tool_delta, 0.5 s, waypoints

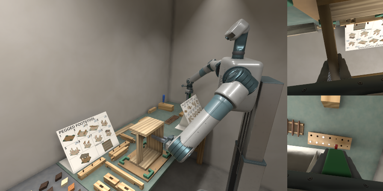R 540 677 1858, -1 100 0, 60 0 80, 42. L 85 674 1100, -80 -1 60, -60 0 -80, 18. Base. Camera 823, 0 31 95, 100 -1 0

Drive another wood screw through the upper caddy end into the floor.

R500504504500500500490 L500500501500501500482 B500500500
